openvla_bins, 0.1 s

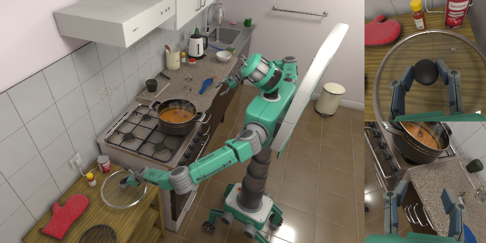R 273 -229 1909, -80 55 26, -41 -80 44, 65. L -360 374 1575, -73 35 59, 29 -62 73, 42. Base. Camera 1417, -1 -76 -65

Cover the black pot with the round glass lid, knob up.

124 140 128 139 127 130 143 128 114 116 129 131 129 71 128 128 128
